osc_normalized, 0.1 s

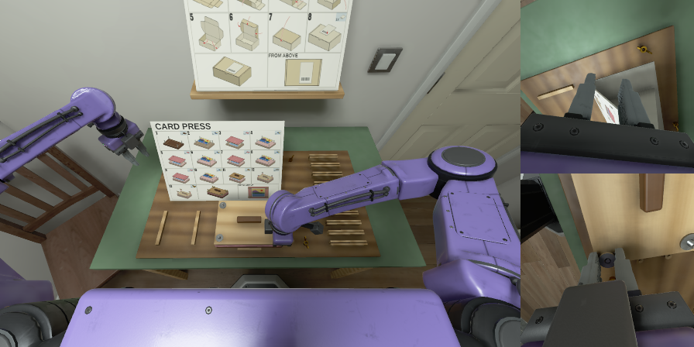R 287 -57 83, 0 0 -100, 100 1 0, 23. L 520 404 181, 0 0 -100, 87 -50 0, 34. Base. Head 0 57. Camera 120 0 703, 54 0 -84, 0 -100 0

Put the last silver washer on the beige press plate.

[0.001, 0.000, -0.016, 0.000, 0.000, 0.000, 1.00, 0.000, 0.000, 0.000, 0.000, 0.000, 0.000, 0.29, 0.000, 0.000, 0.000, 0.000, 0.000]
